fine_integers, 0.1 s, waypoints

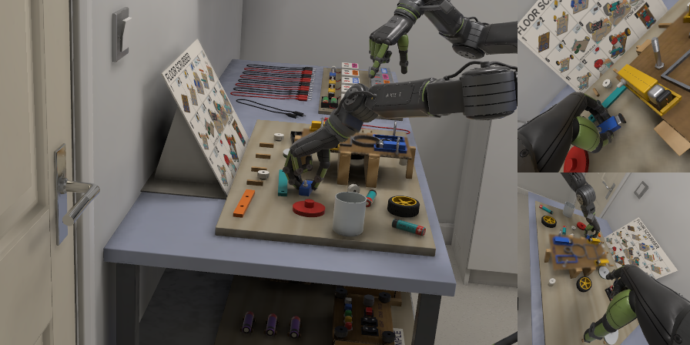R 453 -207 1043, 0 0 -100, 71 70 0, 72, tips 16 -12 123, 15 106 124, 6 43 75, -10 40 66, -22 39 60. L 625 156 859, -1 0 -100, -99 15 1, 17, tips 15 -31 124, 24 -63 125, 7 -63 125, -10 -42 56, -22 -42 51. Base. Camera 598 1779 1453, 8 -94 -34, -99 -10 6
45260,-20719,104270,-12080,-28967,29,7151,1557,-1194,12306,1535,10593,12362,616,4320,7458,-986,4010,6563,-2176,3870,5963,62534,15574,85932,20396,-23838,-113,1703,1535,-3109,12388,2435,-6293,12540,672,-6331,12491,-1050,-4243,5597,-2196,-4159,5089,0,0,0

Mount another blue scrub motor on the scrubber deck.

45656,-19355,105097,-12693,-28247,-969,5616,1560,-170,12459,1531,9533,12573,654,4338,7502,-991,4013,6567,-2156,3863,5963,61971,14799,91416,19939,-22516,-15,283,1732,-5049,11722,2262,-5232,12220,600,-5336,12092,-1026,-4229,5610,-2115,-4075,5128,0,0,0
